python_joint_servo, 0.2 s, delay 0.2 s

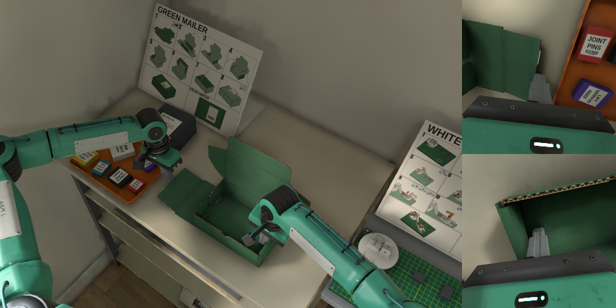R joints 88 11 -95 85 91 -77 73, 585 75 815, 0 15 -99, -1 99 15, 0. L joints 102 64 -111 95 103 -76 27, 584 410 827, -1 -17 -99, 0 99 -17, 0. Torso joints 508. Base. Camera 81 -187 1896, 50 37 -78, 59 -81 0
right.servo_j([1.540, 0.192, -1.649, 1.488, 1.591, -1.342, 1.281])
right.gripper.move(0.000)
left.servo_j([1.774, 1.125, -1.929, 1.657, 1.797, -1.320, 0.474])
left.gripper.move(0.000)
torso.move(0.508)
base.move(0.000, 0.000, 0.000)

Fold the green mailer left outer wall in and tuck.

right.servo_j([1.524, 0.189, -1.658, 1.479, 1.583, -1.327, 1.276])
left.servo_j([1.753, 1.142, -1.873, 1.643, 2.018, -1.260, 0.393])
left.gripper.move(0.001)
torso.move(0.506)
